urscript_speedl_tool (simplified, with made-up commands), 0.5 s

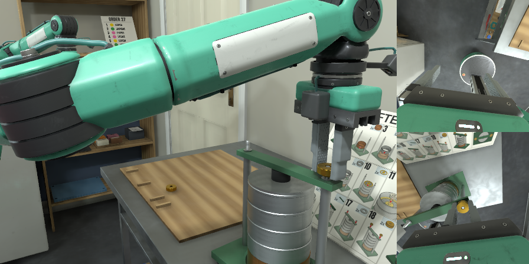R 186 180 456, 0 100 0, 40 0 -91, 26. L -475 144 1245, 0 100 0, 51 0 -86, 110. Base. Camera 419, -1 26 97, 100 2 0

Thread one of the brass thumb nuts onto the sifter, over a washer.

right: speedl(in_tool([-0.001, 0.000, 0.002, 0.00, 0.00, 1.85]), a=5)
right: rq_move(255)
left: speedl(in_tool([0.000, 0.000, 0.000, 0.00, 0.00, 0.00]), a=5)
left: rq_move(0)
set_base([0.000, 0.000, 0.000])
